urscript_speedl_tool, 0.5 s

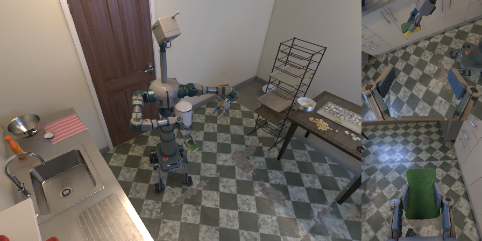R 75 1228 1129, 47 61 -64, -81 1 -59, 45. L 282 1096 1319, -60 65 -46, -36 30 89, 96. Base. Camera 2256, 0 66 75, 100 0 0

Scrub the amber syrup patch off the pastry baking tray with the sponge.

speedl(in_tool([0.000, 0.000, 0.000, 0.00, 0.00, 0.00]), a=5) # right
rq_move(142) # right
speedl(in_tool([0.001, 0.001, 0.000, 0.00, 0.00, 0.00]), a=5) # left
rq_move(0) # left
set_base([-0.068, 0.279, 0.469])
